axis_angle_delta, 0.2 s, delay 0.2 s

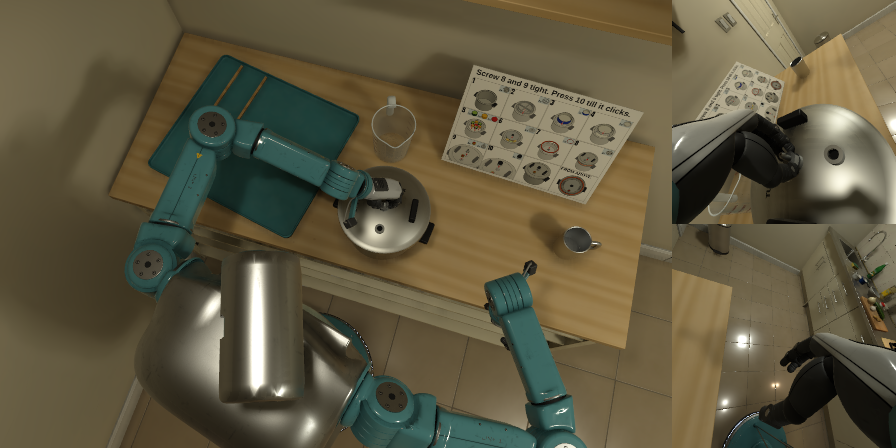R 331 -382 237, 14 27 -95, -41 -86 -30, 66, tips 15 7 124, 21 88 125, 4 88 125. L 462 -20 189, 0 1 -100, -73 69 1, 13, tips 14 -33 124, 24 -62 126, 5 -60 125. Base. Camera 60 -190 1395, 23 19 -95, 51 -86 -5

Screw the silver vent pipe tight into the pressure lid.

right position: -0.1 0.0 0.0; gripper: 6.6; thumb: -0.1 -0.1 0.0; index: 0.0 0.0 0.0; middle: 0.0 0.0 0.0
left position: -0.1 0.0 0.0; rotation: 0.00 0.01 -1.00 35.2; gripper: 0.1; thumb: 0.3 -1.4 -0.4; index: -0.2 1.1 -0.3; middle: 0.0 0.6 -0.2
base: 0.0 0.0 0.0
